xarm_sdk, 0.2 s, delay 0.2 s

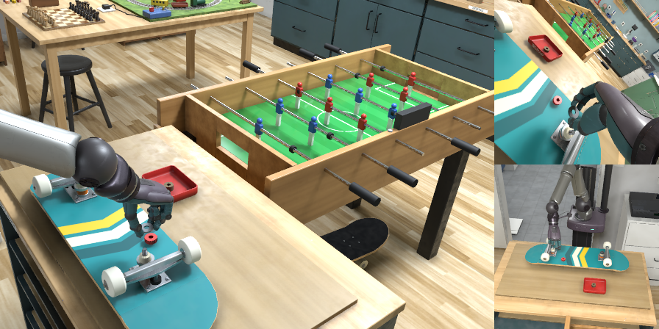R 520 -103 133, 1 0 -100, 95 30 1, 21, tips 15 29 125, 24 66 125, 7 64 126, -10 41 62, -22 40 56. Camera 196 -854 774, 51 69 -52, 82 -57 6
arm.set_servo_cartesian([519.6, -103.4, 133.2, 179.2, 0.1, 107.5])
arm.set_gripper_position(184)
arm.move_thumb(14.6, 29.4, 124.7)
arm.move_index(23.8, 66.1, 125.2)
arm.move_middle(6.6, 64.3, 125.8)
arm.move_ring(-9.6, 40.9, 62.1)
arm.move_little(-21.6, 40.2, 56.0)

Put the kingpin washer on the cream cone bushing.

arm.set_servo_cartesian([499.5, -136.1, 141.3, 180.0, 0.1, 107.5])
arm.set_gripper_position(52)
arm.move_thumb(15.8, 33.8, 124.1)
arm.move_index(23.5, 63.7, 124.6)
arm.move_middle(6.6, 62.1, 124.8)
arm.move_ring(-9.7, 41.0, 62.0)
arm.move_little(-21.3, 40.2, 55.9)
